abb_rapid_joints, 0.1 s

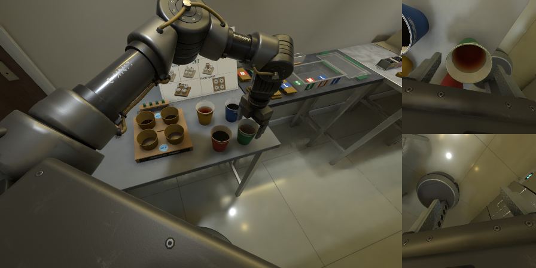R joints -1 131 -4 125 -60 30 132, 339 -506 1060, 0 0 -100, 0 -100 0, 110. L joints 102 -4 -115 73 -69 19 -50, 568 16 893, 0 1 -100, -60 -80 0, 98. Torso joints 691. Base. Head 23 53. Camera 119 28 1379, 56 24 -80, 39 -92 0
T_ROB_R: MoveAbsJ [-1.3,131.1,-4.2,124.6,-59.7,29.7,131.8], vmax, fine, tool0;
T_ROB_R: g_MoveTo 110.0;
T_ROB_L: MoveAbsJ [102.5,-3.6,-115.0,72.9,-69.0,19.5,-49.7], vmax, fine, tool0;
T_ROB_L: g_MoveTo 98.1;
Set_torso [690.6];
Set_base [0.0,0.0,0.0];
Set_head [22.8,52.7];

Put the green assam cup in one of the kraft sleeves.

T_ROB_L: MoveAbsJ [102.1,-3.6,-115.1,72.9,-68.8,19.1,-49.7], vmax, fine, tool0;
